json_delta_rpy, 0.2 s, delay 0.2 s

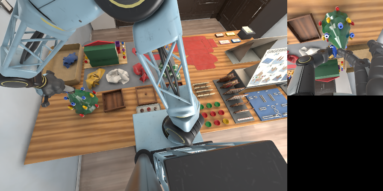R 353 597 1114, 27 7 -96, 13 98 11, 9, tips 0 -19 175, 30 95 176, 0 14 177, -30 97 176. Base. Camera 1 194 1655, 43 -7 -90, -15 -99 0

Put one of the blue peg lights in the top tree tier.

{"arm": {"position": {"x": -3.7, "y": 6.5, "z": -29.6}, "rotation": {"roll": 0.0, "pitch": 0.0, "yaw": 0.2}, "grip": 0.00}}
